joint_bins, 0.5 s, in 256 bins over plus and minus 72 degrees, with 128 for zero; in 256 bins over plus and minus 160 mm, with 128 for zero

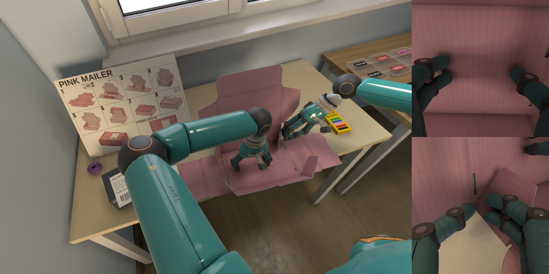R joints 85 53 -60 85 100 -63 -51, 563 -71 45, -1 55 -83, -4 83 55, 11, tips 0 -15 146, 12 14 147, -12 12 145. L joints 100 51 -82 103 81 -77 -14, 486 94 19, 1 -1 -100, -2 100 -1, 70, tips 0 44 146, 12 -43 147, -12 -42 147. Torso joints 382. Base. Camera 140 255 657, 62 -4 -78, -16 -98 -8

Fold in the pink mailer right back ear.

126 132 129 131 127 126 127 26 128 128 128 128 128 128 128 129 128 128 128 128 128 128 128 128 148 128 128 128 128 128 128 128 127 127 128 128 128 128
